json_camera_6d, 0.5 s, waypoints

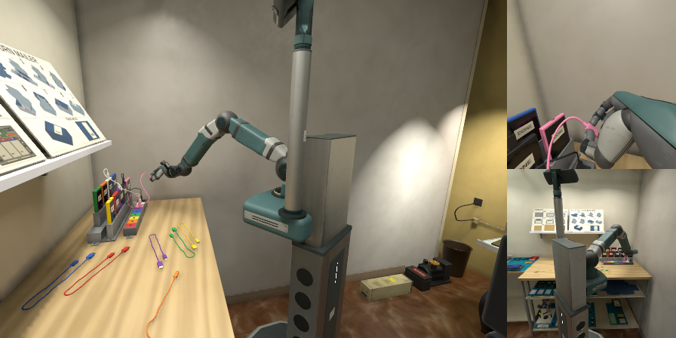R -561 53 1339, -84 54 -1, -28 -42 86, 1, tips 17 35 106, 19 58 107, 6 45 62. Base. Camera 501, 3 -98 -20
{"arm": {"position": [-0.561, 0.053, 1.339], "rotation": [-0.468, -0.725, -0.505, -0.279, -0.421, 0.863], "gripper": 0.001, "thumb": [0.017, 0.035, 0.106], "index": [0.019, 0.058, 0.107], "middle": [0.006, 0.045, 0.062]}, "base": [0.000, 0.000, 0.000]}

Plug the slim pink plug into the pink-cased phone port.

{"arm": {"position": [-0.643, 0.005, 1.297], "rotation": [-0.004, -0.967, -0.253, -0.214, -0.246, 0.945], "gripper": 0.000, "thumb": [0.019, 0.048, 0.099], "index": [0.021, 0.045, 0.100], "middle": [0.006, 0.045, 0.063]}, "base": [0.000, 0.000, 0.000]}
